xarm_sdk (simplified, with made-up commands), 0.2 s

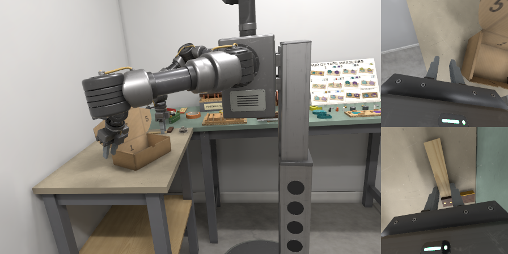R 571 -303 892, 1 -1 -100, 12 -99 1, 28. L 568 249 990, 44 -16 -88, -33 -94 0, 26. Base. Camera -28 1085 1365, 28 -91 -30, -96 -27 -10
right.set_servo_cartesian([570.6, -303.2, 892.3, 179.5, -0.6, 7.0])
right.set_gripper_position(214)
left.set_servo_cartesian([568.1, 249.0, 990.1, -180.0, -28.1, -19.3])
left.set_gripper_position(201)
base.move(0.0, 0.0, 0.0)

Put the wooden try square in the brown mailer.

right.set_servo_cartesian([569.9, -303.8, 892.1, 179.5, -0.7, 6.9])
right.set_gripper_position(190)
left.set_servo_cartesian([568.2, 248.9, 990.1, -180.0, -28.1, -19.3])
